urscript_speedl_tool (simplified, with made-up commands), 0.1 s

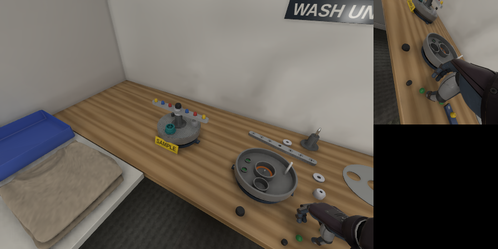R 307 473 162, 0 100 -1, -12 0 99, 33, tips 12 16 104, 20 62 105, 5 62 105, -8 34 56, -18 33 50. Base. Camera 547, 0 63 78, 100 0 0

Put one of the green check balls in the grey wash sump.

speedl(in_tool([-0.006, -0.002, 0.053, 0.00, 0.00, 0.00]), a=5)
rq_move(151)
set_thumb([0.000, 0.000, 0.000])
set_index([0.000, 0.000, 0.000])
set_middle([0.000, 0.000, 0.000])
set_ring([0.000, 0.000, 0.000])
set_little([0.000, 0.000, 0.000])
set_base([0.000, 0.000, 0.00])
